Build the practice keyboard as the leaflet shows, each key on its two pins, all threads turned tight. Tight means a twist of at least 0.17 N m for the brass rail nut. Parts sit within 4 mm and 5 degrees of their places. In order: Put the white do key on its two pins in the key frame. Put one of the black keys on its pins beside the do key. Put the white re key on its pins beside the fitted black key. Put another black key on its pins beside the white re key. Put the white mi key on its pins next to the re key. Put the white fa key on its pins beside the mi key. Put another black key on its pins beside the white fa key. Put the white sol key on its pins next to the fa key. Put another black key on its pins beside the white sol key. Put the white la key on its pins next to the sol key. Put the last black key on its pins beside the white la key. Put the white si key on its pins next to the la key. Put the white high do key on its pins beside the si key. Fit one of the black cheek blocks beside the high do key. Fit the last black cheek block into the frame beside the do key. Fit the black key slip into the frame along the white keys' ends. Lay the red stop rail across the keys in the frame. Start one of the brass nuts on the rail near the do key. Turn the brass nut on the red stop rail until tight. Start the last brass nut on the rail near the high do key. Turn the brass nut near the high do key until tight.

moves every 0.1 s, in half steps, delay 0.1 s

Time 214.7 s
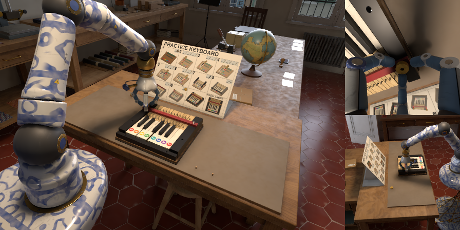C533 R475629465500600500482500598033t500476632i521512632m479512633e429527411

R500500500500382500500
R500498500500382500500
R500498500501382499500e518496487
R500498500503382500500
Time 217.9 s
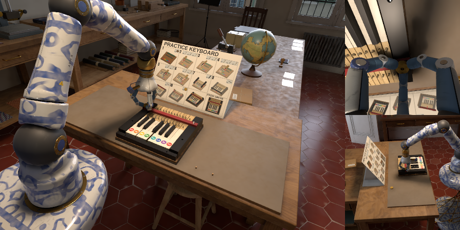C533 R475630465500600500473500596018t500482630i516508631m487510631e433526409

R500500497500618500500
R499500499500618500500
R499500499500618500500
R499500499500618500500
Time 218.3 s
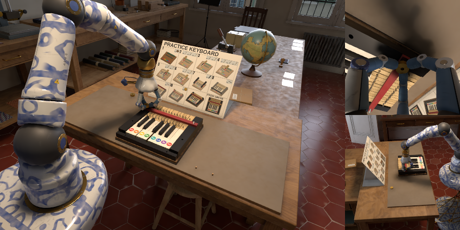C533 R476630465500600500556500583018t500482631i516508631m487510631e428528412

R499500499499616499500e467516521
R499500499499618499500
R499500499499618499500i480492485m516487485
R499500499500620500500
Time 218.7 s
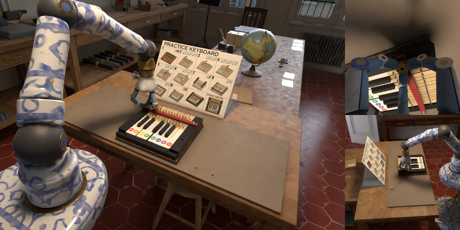C533 R476630465500600500600500510018t500482631i516508631m487510631e421531416

R499502499500618500500e469524522
R499502499497618500500
R499502499497618500500
R500502500499618499500
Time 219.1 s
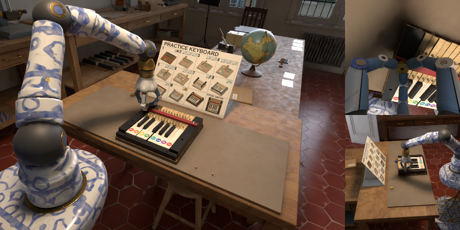C533 R476630464500600500571501429018t500482631i516508631m487509631e415535420

R500502500499618499500e470532524
R500502500497618500500
R500502500497618500500e473540527
R501502499497618500500e470548529
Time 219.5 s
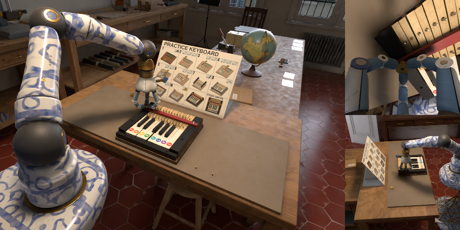C533 R475629465500600501490501400018t500482631i516508631m487509631e409541424

R501502499497618500500
R501502499499610501500
R501502499499570501500
hold
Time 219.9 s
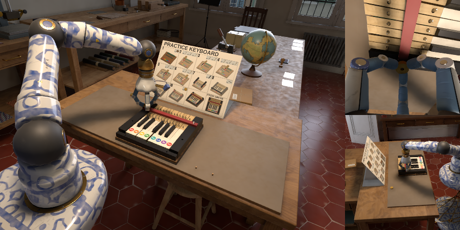C533 R475629465500600501419500442018t500482631i515508631m487509631e404549429

hold
R501502499500500500500i480493486m516486485
hold
hold
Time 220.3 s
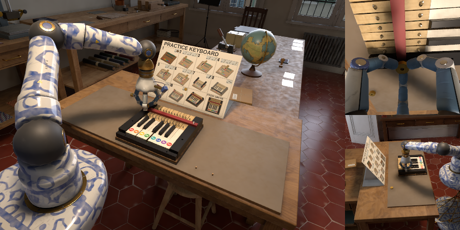C533 R475629465500600500412501452018t500482630i515509631m487509631e403550430

R501502499499498501500t500509495i485494490m513490489
R501500499499496501500t500503498i494498497m505496497
R501500499500488500500t500499500i501500500m501500500
R501500499501474501500m500501500e504498499
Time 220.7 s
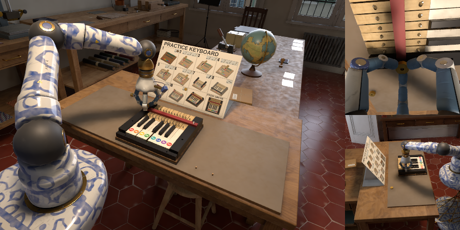C533 R475629465500600500413500451018t500482631i515509631m486509631e403550430

R501500499501438501500t500498500i502501500m499501500
R501500499500402500500t500498500i502501500m499501500
R500500500500384500500t500496500i504502500m498502499
R500498500500380500500t500496500i502501500e521468482
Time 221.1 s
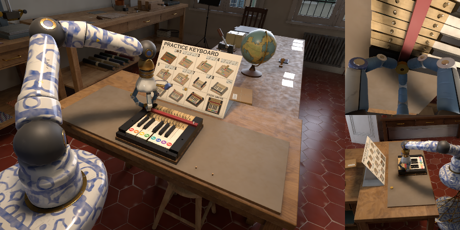C533 R475629464500600500441500419024t500480631i517510631m483510632e405547428

R500498500501382501500t500498500i502501500m497502499
R500498500501382501500t500499501i501501501m497501501
R500498500503380500500i502501501m497500501
R500498500501380499500e523472480
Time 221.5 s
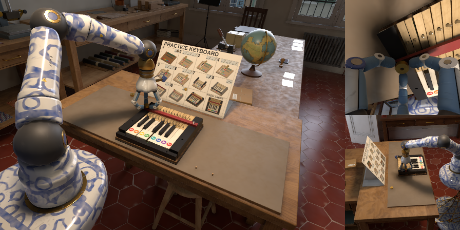C533 R475630464499600500525500403030t500476631i519511631m481512631e411540424

R500498500501382499500
R499500501500380500500
R500498500501382501500t500499501
R500498500501382501500e528480480
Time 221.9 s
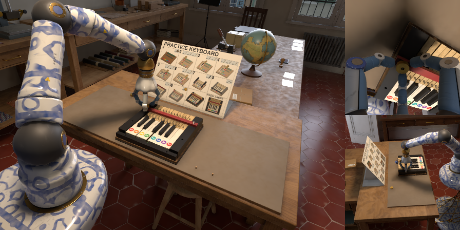C533 R475630464500600500591500459032t500476632i521512632m480512632e416534419

R500498500501382501500
R500500500500380500500
R500498500501380499500
R500498500500382500500
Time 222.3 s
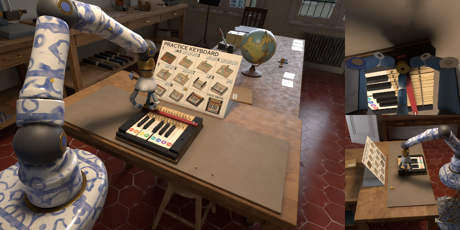C533 R475630465500600500590500544032t500475633i521512632m480512632e423530415

R500498500500382500500e526490486
R500500500501382501500
R500500500501380501500
R500498500500382500500
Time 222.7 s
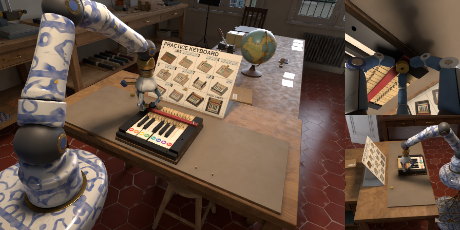C533 R475630464500600500522500598032t500475633i521512632m480512632e429527411

R500498500500382500500
R500500500500380500500e520496489
R501500499500382500500
R500498500500382500500
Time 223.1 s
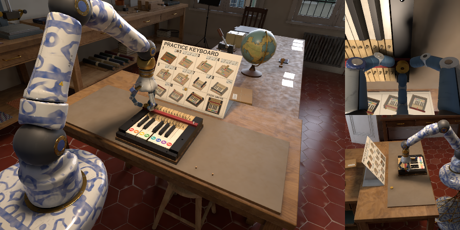C533 R475629464500600500438500579032t500475633i521512632m480512632e434525408

R500498500501382501500
R500500500503380500500
R500500500501380499500
R500498500500380500500e517498492
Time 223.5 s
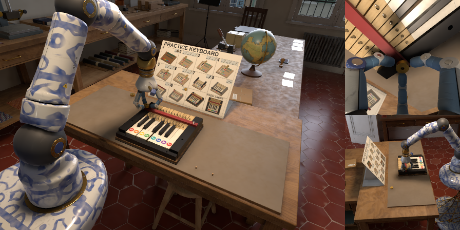C533 R475630465500600500400500503032t500475633i521512632m480512632e440525405

R500498500500382500500
R500500500501390499500
R501500499500432500500
R500500500500476500500
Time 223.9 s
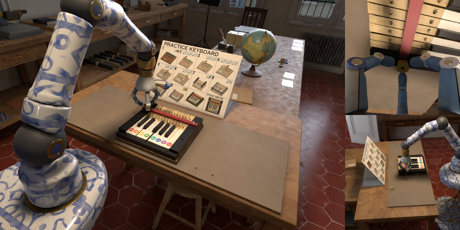C533 R475629465500600500433500425032t500475633i521512632m480512632e444524403

hold
hold
Rt500504500i498499501m502499501e509500494
Rt500509500i493496501m507496501
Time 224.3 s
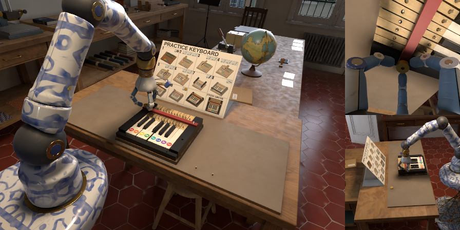C533 R475630465500600500442500419032t500475633i521512632m480512632e444524402

R501500499500502500500t500502499i498499499m502499499
R501500499500504500500t500507496i491495494m509495494e509500494
R501500499500510500500t500499500i497498500m501499500
R501500499500524500500t500499500i500500501m501500500
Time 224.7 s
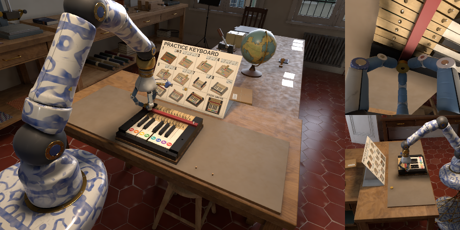C533 R475630465500600500441500419022t500481632i517509631m484510631e446524401

R500498500500560500500t500504497i493496496m509495495
R500500500500596500500t500510493i486493489m515491488
R500500500500616500500t500511493i484492488m516490488
R500500500500620500500t500511494i483492487m517489487
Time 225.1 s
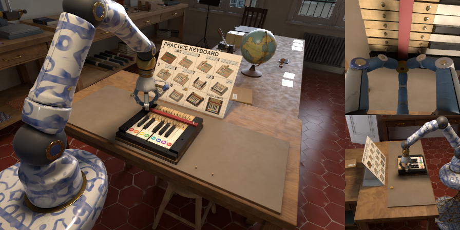C533 R475630464500600500413500451019t500482631i515508631m485510631e445524402

R500500500500620503500t500512492i481491485m518488485
R500500500499618501500
R500500500500618500500e473504515
R500500500500618500500
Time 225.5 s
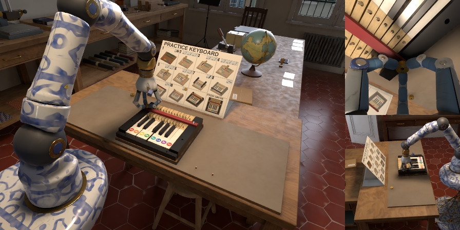C533 R475630464500600500407500537019t500482630i515508631m485510631e440524404

R500500500500618500500
R500500500499620501500
R501500499499618501500
R501500499500618500500e473508518
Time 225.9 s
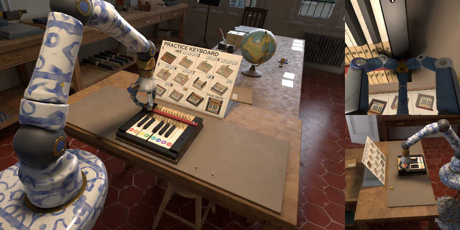C533 R475630464500600500470500595019t500482631i515508631m485510631e435525407

R501500499500618500500
R501500499500618500500
R501500499499620501500
R501502499499620501500
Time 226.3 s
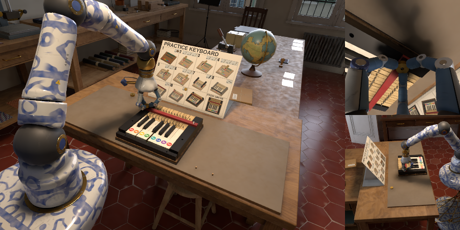C533 R475630465500600500554500584019t500482631i515508631m485510631e429527410

R500502497500618500500
R500502497499618499500e466514520
R500502497497618500500
R500502497499620501500
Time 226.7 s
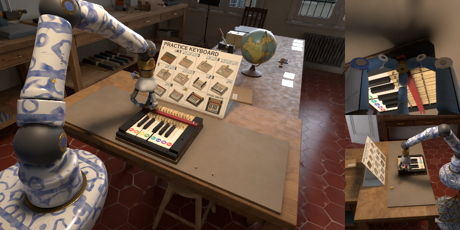C533 R475630465500600500599500512019t500482631i515508631m485510631e424529414

R500502497500618500500
R500502497499620499500e466524522
R500502497497618500500
R500502497497620500500
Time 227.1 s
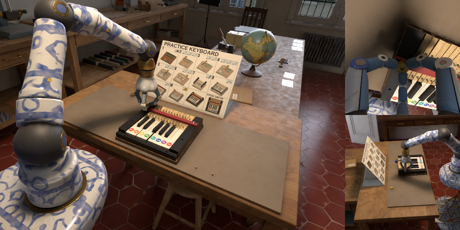C533 R476629465500600500572500431019t500482631i515507631m485509631e417533418

R500502497499620499500
R499504499499618499500e469530522
R500504497499618501500i480492485e467538527
R500504497499618501500e467544529
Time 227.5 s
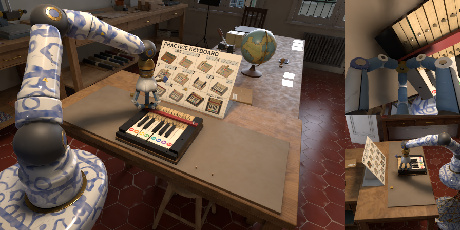C533 R476629465500600500492500400019t500482631i515507631m485509631e411539423

R500504497497618500500
R499504499497612500500
R501504499497572500500
hold
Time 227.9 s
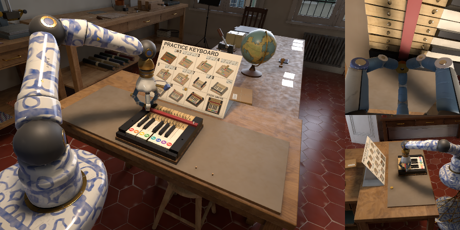C533 R475629465500600500419500441019t500482631i515508631m485509631e405547428

R501504499500504500500
hold
hold
Rt500509495i484494489m515491489
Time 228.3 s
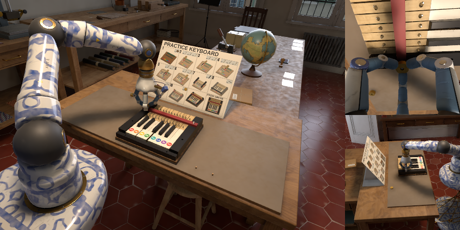C533 R475629465500600500413500451019t500482630i515508631m485509631e405548428

R501502499499496501500t500503499i494498497m506497497
R501502499499488501500t500499500i500500501m500500501
R501502499500476500500t500498500i501501500m499501500
R500500500500444500500t500498500i502501500m499501500e504488493
R500500500500412500500t500497500i503501500m499501500
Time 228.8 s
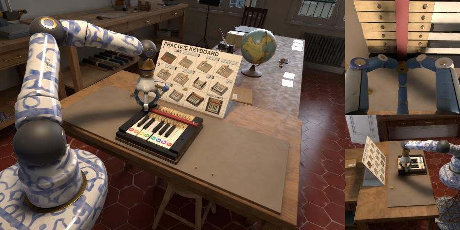C533 R476629464500600500417500444021t500481631i516508632m484510632e405547428

R499500499501398501500t500496500i504502500m497502500
R501498499503396500500t500497500m497502499
R500498500501398499500e519474482
R500500500500396500500t500499501i502502500m498500500
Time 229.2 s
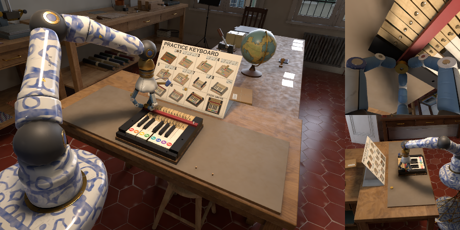C533 R476629464500600500473500404028t500477631i519510632m481512632e409541425

R500500500500396500500i501502501
R500498500501396501500t500499501m499500501
R499498499501398501500i501501501e521478482
R500498500501396499500t500500501
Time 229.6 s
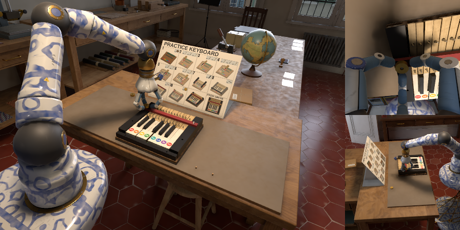C533 R475630464500600500548500412032t500476632i521512632m479512632e414536421

R500498500501396499500
R500498500500396500500
R500500500500396500500
R500500500501404501500
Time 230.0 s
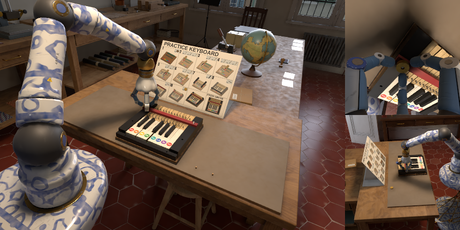C533 R475629464500600500596500471033t500476633i521512633m479512632e419532417

R500498500501440501500
R500498500500478500500
hold
hold
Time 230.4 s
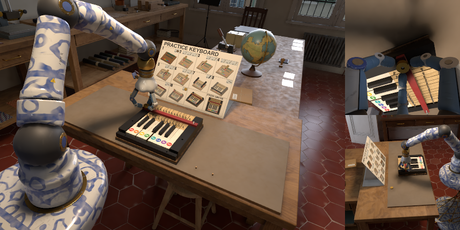C533 R475629464500600500599500517033t500476633i521512633m479512632e423529414

Rt500503500i497498500m502499500
R500500500500502500500t500509500i493496500m507496500
Rt500502499i498498499m502499499
R500500500500504500500t500506496i491495494m509495495
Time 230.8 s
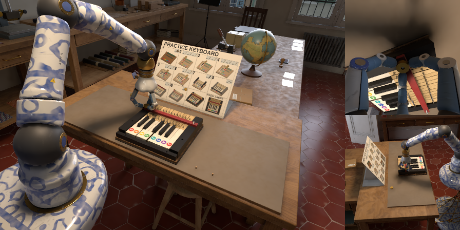C533 R475629464500600500599500516024t500481633i517510633m482510633e423529414

R500500500500510500500t500498500i497498500m500499500
R500500500500522500500t500499500i499500500e490506510
R500500500500550500500t500504498i492496496m508495496
R500502500500578500500t500512493i484491488m516491488
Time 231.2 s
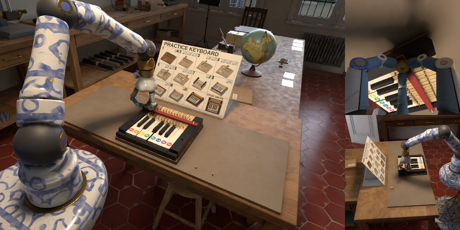C533 R476629465500600500600500503022t500480632i516509632m483509632e422530415

R500500500500590500500t500514491i481489484m520489484
R500500500499594501500m518489485
R500500500499594501500i480492484m517488485
R500500500499588499500t500511492i481493486m514489487e473522518
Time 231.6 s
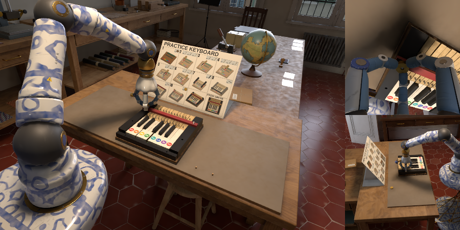C533 R476630465499600500581500441019t500482631i517506631m486510631e418533418

R500500500499556499500t500509494i483495489m511490490
Rt500510494i482496488m512489489
Rt500511493i480496486m514487487
Rt500513491i478495484m516486485
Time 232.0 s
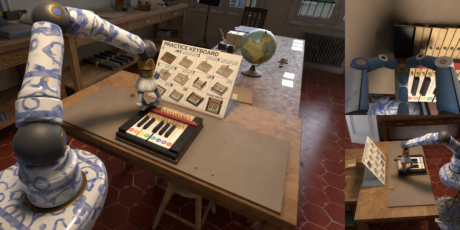C533 R476630465500600500557500418019t500482631i517505631m486511631e414536421

R500500500500506500500m515485485
R500500500500536500500
R500500500500568500500i477496484
R500500500500584500500
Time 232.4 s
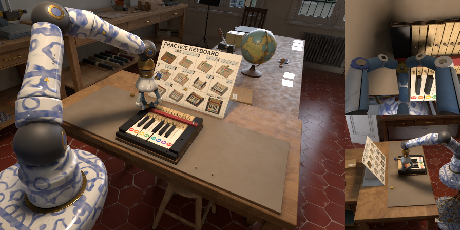C533 R476630465500600500542500409019t500482631i517505631m486511631e414536421

R500500500500582500500
R500500500500552500500t500512492i476498484m514482485
hold
hold
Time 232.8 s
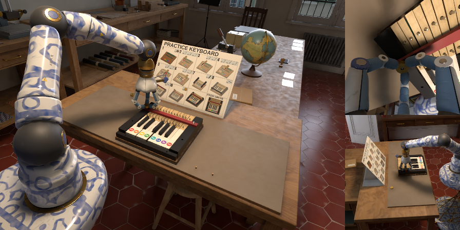C533 R475629465500600500497500400019t500483631i517504631m487513631e411539423

R500500500500502500500i476499484m513480485
R500500500500506500500
R500500500500526500500i475500484e489512508
R500500500500542500500m512479484
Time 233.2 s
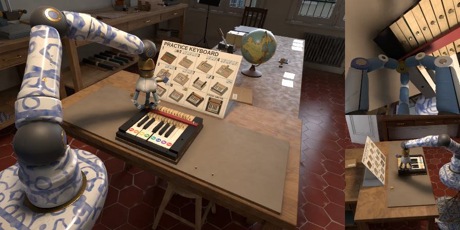C533 R476629465500600500494500400019t500483631i517505631m487513631e411540424

R500500500500534500500
hold
hold
R499502501t500510494i485494490m511483488
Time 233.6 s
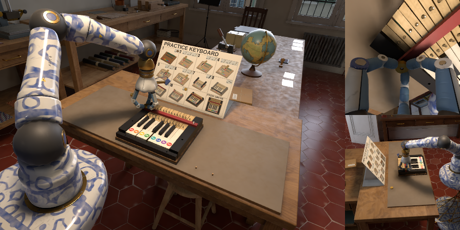C533 R476629464500600500477500403019t500482631i514508631m488513631e409542425

Rt500504498i494499497m504494497
Rt500499500i500501500m499500500
Ri501501500m499501500
R500500500t500498500i501501500m497501500
R500496500t500497500i502501500m497501500
